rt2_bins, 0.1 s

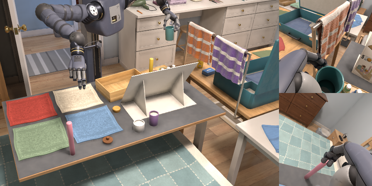R 428 -740 292, 14 -19 -97, 61 -76 24, 48, tips 15 16 124, 24 78 126, 7 79 126, -10 40 66, -22 39 59. L 477 130 312, 13 -63 -76, -96 -26 5, 53, tips 15 -11 124, 24 -78 125, 7 -80 125, -10 -43 56, -22 -42 50. Base. Camera 1239 -1654 1004, -41 74 -53, 87 50 3

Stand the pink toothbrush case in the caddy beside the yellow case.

0 131 111 129 128 126 122 129 128 128 128 128 128 128 128 128 128 128 128 128 128 128 128 128 128 128 128 128 128 154 128 128 128 128 128 128 128 128 128 128 128 128 128 128 128 128 128 128
